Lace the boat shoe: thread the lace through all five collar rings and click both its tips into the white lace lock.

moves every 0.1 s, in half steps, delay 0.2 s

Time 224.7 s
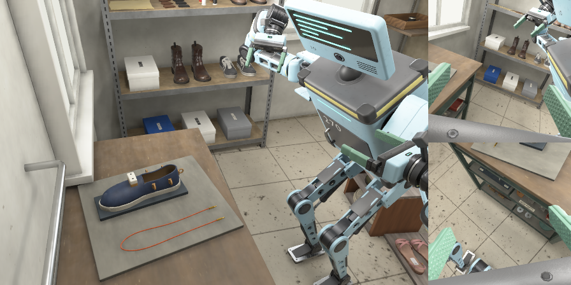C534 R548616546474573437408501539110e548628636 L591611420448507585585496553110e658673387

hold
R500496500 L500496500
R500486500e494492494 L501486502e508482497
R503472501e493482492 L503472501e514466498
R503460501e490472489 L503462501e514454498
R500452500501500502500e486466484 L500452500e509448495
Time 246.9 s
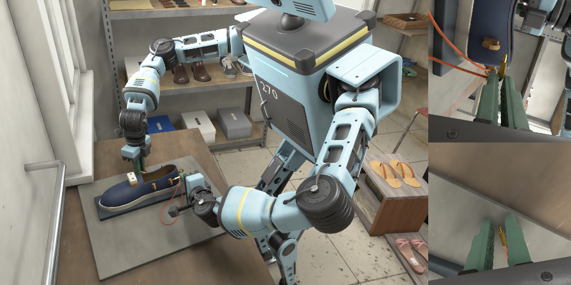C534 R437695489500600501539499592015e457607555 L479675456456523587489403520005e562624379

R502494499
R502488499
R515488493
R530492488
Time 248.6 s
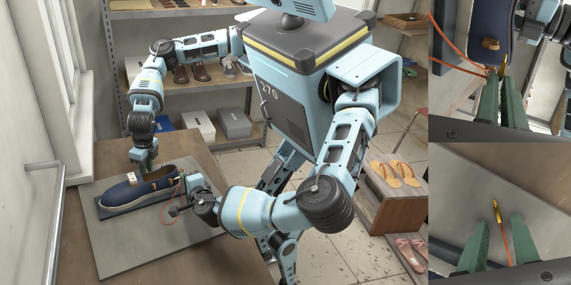C534 R444695486500600500538500592026e458607554 L479675456455523587489403520005e562624379

hold
hold
R499504498500500500500
hold
hold
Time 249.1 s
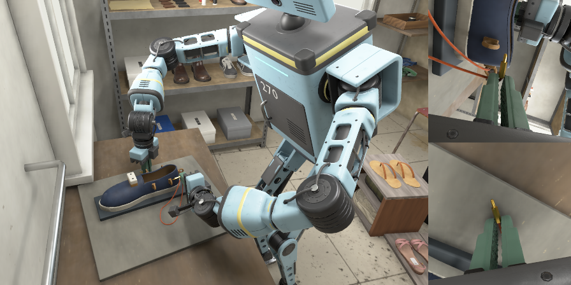C534 R444695486500600500538500592006e458607554 L480675456455523587489403520005e562624379

hold
hold
R499492498496498499500e497490505
R501478497490494495500
R505452496477488489500
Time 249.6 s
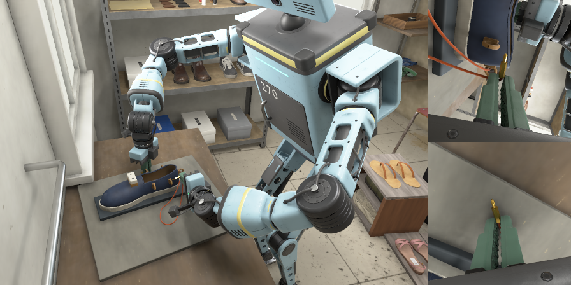C534 R444695486500600500538500593005e458607554 L480675456455523587489403520005e562624379

R513436496465480482500
R521432499455474477500
R529438499449472475500
R531442498446470476500
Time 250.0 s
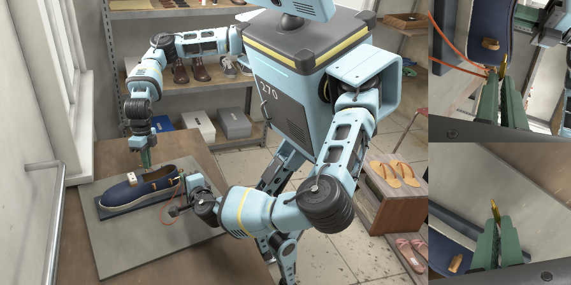C534 R446685485511597480528516595005e457604564 L479675456455522587489403520005e562624379

R531446498442470479500
R530454496439472487500
R530464494437474495500
R532474494435480502500
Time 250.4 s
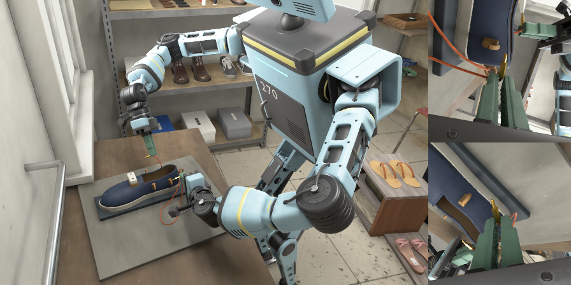C534 R453672485533578448513551585005e460609581 L479675456455523587489403520005e562624379

R533484491435484507500
R533498491436486511500
R532512489441486511500
R530528490454490509500
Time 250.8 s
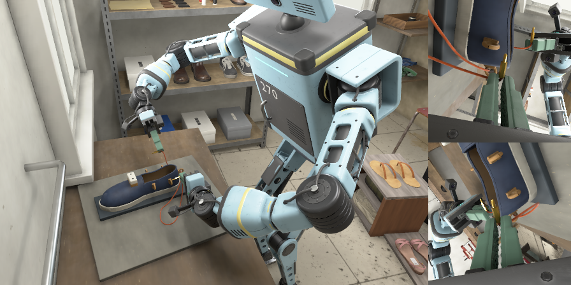C534 R460667483541548422499585552005e468621593 L479675456455523587489403520005e562624379

R527538491466494507500
R519536494478496505500
R511528496489498504500
R506514498
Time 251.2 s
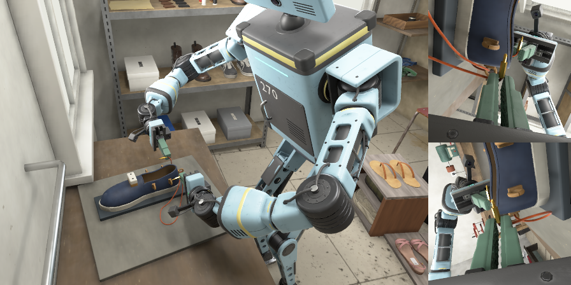C534 R466674481544525414491597523005e476635593 L479675456455523587489403520005e562624379

hold
hold
hold
R506508500 L502506506
R513516500 L503512509
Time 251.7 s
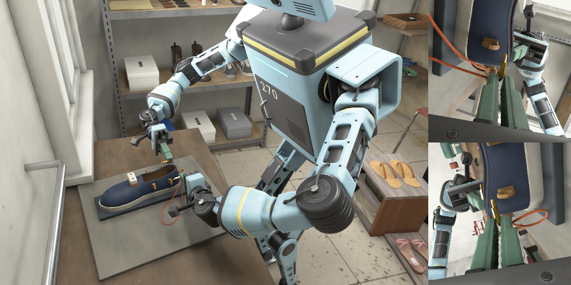C534 R467676481544522413490597520005e478639592 L479675456455523587489403520005e562624379

R513520496 L502516512
R506518494 L498518513
R503512495 L496518512
R499504498 L494514508
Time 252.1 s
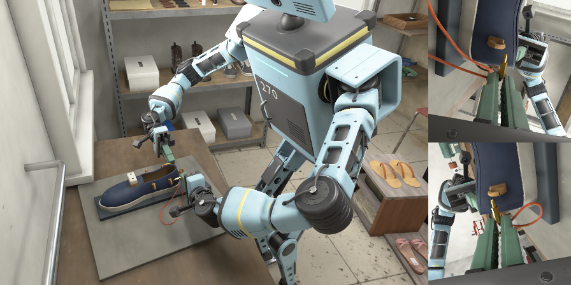C534 R469679480544523413490597520005e479641592 L480677458456523587489403520005e562625380

R492500496 L492508501
R487500494 L485502494
R482500491 L482500491
R480500490 L482500489
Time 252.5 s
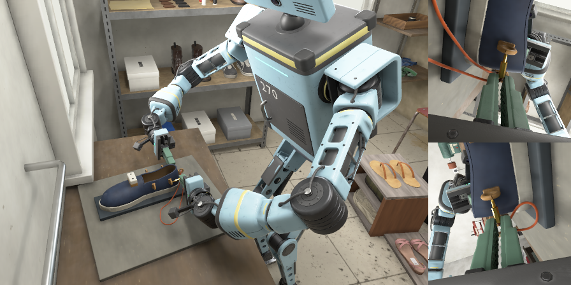C534 R468681480544523413490597520005e479641591 L479680459456523587489403520005e561628382

R484500490 L485502492
R489502493 L487504494
hold
R497500499
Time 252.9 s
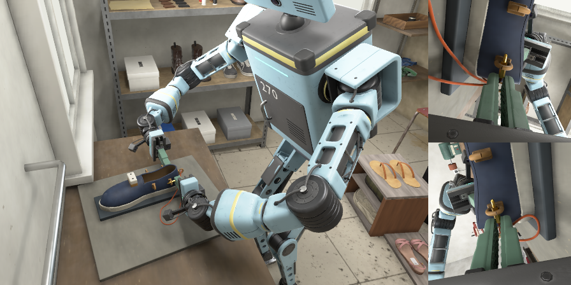C534 R465681478544523413490597520005e477642587 L475680457456523587489403520005e558628383

hold
L500500500
R500500500500498500520 L500500500500500500520
Re494494500
